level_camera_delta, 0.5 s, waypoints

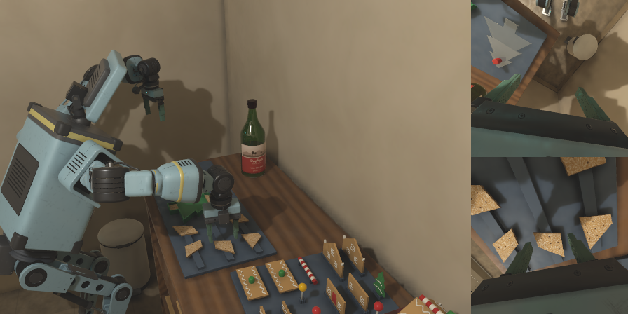R -67 801 1085, 1 100 0, 98 -1 22, 70. L -372 610 1715, 0 100 0, -65 0 76, 110. Base. Camera 855, -1 43 90, 100 3 0

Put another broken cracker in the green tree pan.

R498517497499500500500 L500500500 B500500500
